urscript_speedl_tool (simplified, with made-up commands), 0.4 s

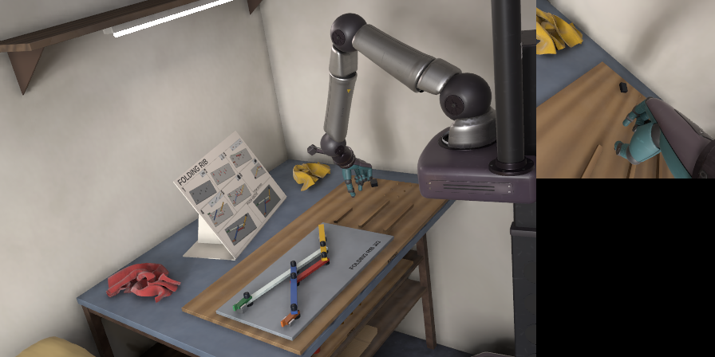R 136 827 1764, 0 100 -1, 61 1 80, 18, tips 15 24 124, 15 70 126, 6 44 74, -9 40 66, -21 39 60. Base. Camera 1661, -7 38 92, 98 18 0

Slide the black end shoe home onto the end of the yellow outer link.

speedl(in_tool([0.034, 0.120, 0.000, 0.00, 0.01, 0.71]), a=5)
rq_move(206)
set_thumb([0.000, 0.000, 0.000])
set_index([0.000, 0.000, 0.000])
set_middle([0.000, 0.000, 0.000])
set_ring([0.000, 0.000, 0.000])
set_little([0.000, 0.000, 0.000])
set_base([0.000, 0.000, 0.000])
